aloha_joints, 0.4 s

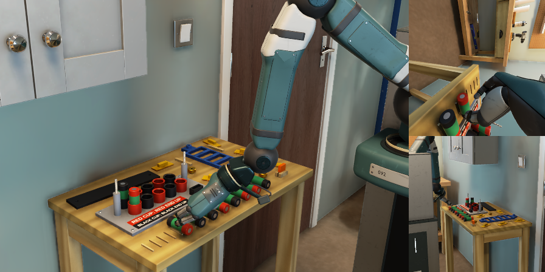R joints 46 43 130 -44 -64, 394 -381 45, -7 -71 -70, 99 1 -11, 19, tips 15 23 124, 15 71 125, 6 43 74. Torso joints 657. Base. Camera 1113 300 628, -70 -61 -35, -66 75 2
[0.804, 0.758, 2.261, -0.775, -1.123, 0.20, 0.015, 0.023, 0.124, 0.015, 0.071, 0.125, 0.006, 0.043, 0.074, 0.657, 0.000, 0.000, 0.000]

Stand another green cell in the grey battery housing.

[0.804, 0.846, 2.227, -0.829, -1.123, 0.16, 0.015, 0.028, 0.124, 0.015, 0.067, 0.125, 0.006, 0.044, 0.073, 0.657, 0.000, 0.000, 0.000]
